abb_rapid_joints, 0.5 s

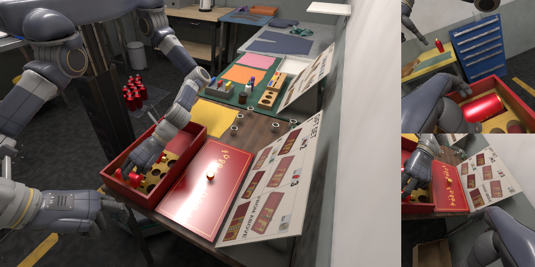R joints 82 69 -56 73 93 -98 -62, 425 -479 202, 0 0 -100, 65 76 1, 96, tips 15 -12 123, 23 106 124, 6 106 125, -10 40 66, -21 39 60. L joints -12 51 -68 68 88 -52 -30, 306 -264 73, -36 -24 -90, 1 97 -26, 56, tips 15 -9 124, 24 -79 125, 7 -82 125, -10 -41 59, -22 -40 53. Torso joints 578. Base. Camera 715 -550 631, -35 66 -66, 88 47 0
T_ROB_R: MoveAbsJ [81.9,69.3,-55.9,72.8,93.1,-98.1,-62.2], vmax, fine, tool0;
T_ROB_R: g_MoveTo 96.0;
T_ROB_R: Set_thumb [15.1,-12.3,123.0];
T_ROB_R: Set_index [23.3,105.5,124.3];
T_ROB_R: Set_middle [6.1,106.3,125.3];
T_ROB_R: Set_ring [-9.7,40.0,66.2];
T_ROB_R: Set_little [-21.0,39.4,59.5];
T_ROB_L: MoveAbsJ [-11.5,50.9,-67.9,68.0,87.8,-52.2,-29.6], vmax, fine, tool0;
T_ROB_L: g_MoveTo 56.2;
T_ROB_L: Set_thumb [15.1,-9.0,124.4];
T_ROB_L: Set_index [23.9,-78.7,125.4];
T_ROB_L: Set_middle [6.8,-81.7,125.1];
T_ROB_L: Set_ring [-10.0,-40.8,58.6];
T_ROB_L: Set_little [-21.6,-40.3,53.0];
Set_torso [578.1];
Set_base [0.0,0.0,0.0];

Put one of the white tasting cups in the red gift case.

T_ROB_R: MoveAbsJ [81.9,69.4,-55.9,72.8,93.2,-98.2,-62.2], vmax, fine, tool0;
T_ROB_R: Set_thumb [14.9,-12.0,123.1];
T_ROB_R: Set_index [23.1,105.6,124.3];
T_ROB_R: Set_ring [-9.8,40.3,66.6];
T_ROB_R: Set_little [-20.8,39.5,59.6];
T_ROB_L: MoveAbsJ [2.0,55.6,-68.0,78.4,89.0,-64.1,-31.6], vmax, fine, tool0;
T_ROB_L: g_MoveTo 47.0;
T_ROB_L: Set_thumb [15.4,-15.8,124.7];
T_ROB_L: Set_index [23.8,-76.6,125.1];
T_ROB_L: Set_middle [6.0,-77.9,125.1];
T_ROB_L: Set_ring [-10.0,-40.3,65.8];
T_ROB_L: Set_little [-21.2,-39.0,59.6];
Set_base [-0.2,0.1,0.0];
